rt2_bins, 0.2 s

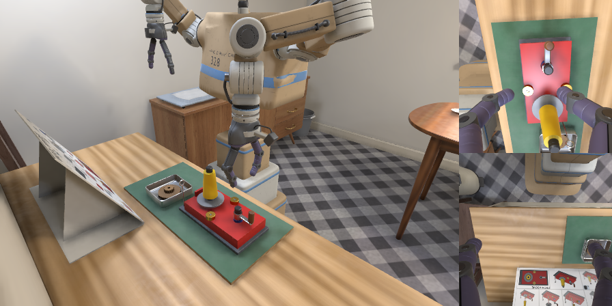R 288 -153 339, 0 0 -100, 0 100 0, 126, tips 0 -74 146, 0 74 147. L 399 383 167, 1 0 -100, 100 2 1, 52, tips 0 34 146, 0 -34 146. Base. Camera 801 765 522, -60 -65 -47, -73 68 0

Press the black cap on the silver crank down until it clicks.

0 128 128 128 128 128 128 0 128 128 128 128 128 128 113 124 158 128 127 129 150 128 128 128 128 128 128 128 128 128
